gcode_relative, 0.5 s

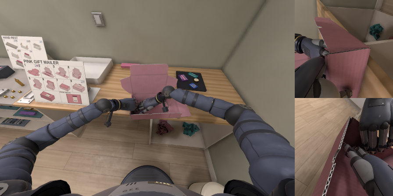R 505 -13 792, -1 0 -100, 8 100 0, 29, tips 56 104 75, 27 143 97, 4 153 102, -17 143 101, -39 120 89. L 537 104 839, 73 -3 -68, 10 99 7, 3, tips 17 -37 124, 20 -56 125, 4 -54 124, -12 -53 121, -27 -52 109. Base. Head 0 49. Camera 129 0 1374, 66 0 -75, 0 -100 0

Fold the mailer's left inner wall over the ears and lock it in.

T1 G91 G1 X0.0 Y-1.3 Z-16.0 A0.0 B0.0 C0.0 S30.0
T2 G91 G1 X0.0 Y0.0 Z0.0 A0.0 B0.0 C0.0 S0.0
T2 M100 (thumb) 1.5 -11.5 -8.4
T2 M100 (index) -0.2 3.6 -1.3
T2 M100 (middle) 0.5 2.8 -2.4
T2 M100 (ring) -0.1 2.0 -0.6
